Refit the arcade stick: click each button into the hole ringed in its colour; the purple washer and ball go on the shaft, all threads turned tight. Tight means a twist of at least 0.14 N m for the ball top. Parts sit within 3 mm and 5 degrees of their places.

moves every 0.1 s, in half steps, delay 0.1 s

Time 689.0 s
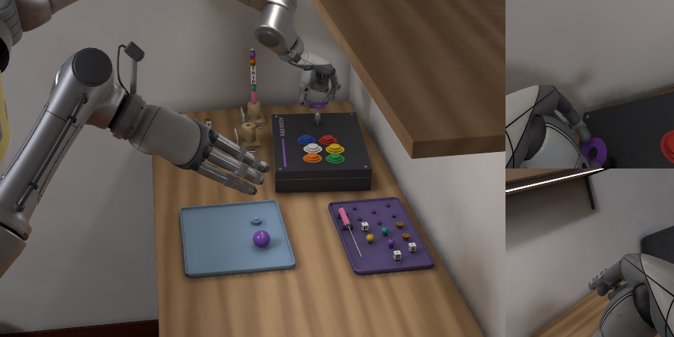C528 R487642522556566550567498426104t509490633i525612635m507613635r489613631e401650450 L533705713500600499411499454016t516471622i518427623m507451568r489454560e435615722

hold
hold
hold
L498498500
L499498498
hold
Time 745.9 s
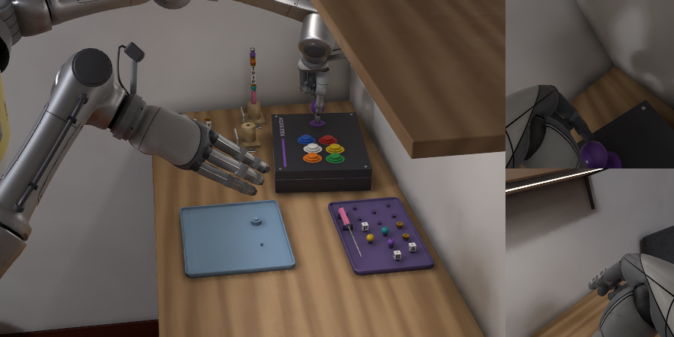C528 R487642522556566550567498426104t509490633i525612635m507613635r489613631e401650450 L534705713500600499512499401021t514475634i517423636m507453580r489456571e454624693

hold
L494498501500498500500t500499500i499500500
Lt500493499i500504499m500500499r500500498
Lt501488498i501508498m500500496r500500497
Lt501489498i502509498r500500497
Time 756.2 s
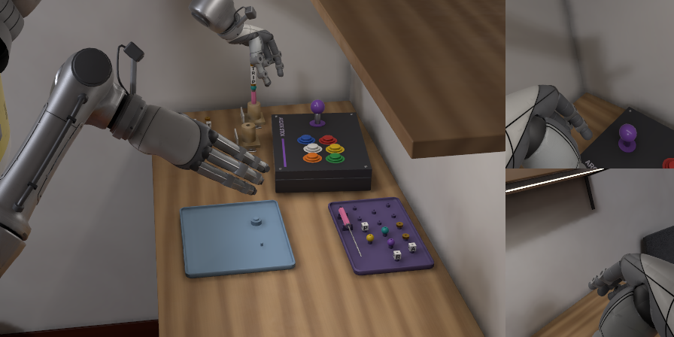C528 R487642522556566550567498426104t509490633i525612635m507613635r489613631e401650450 L507684709537591479456497410030t513481634i516417635m507453580r489456571e413592732

done
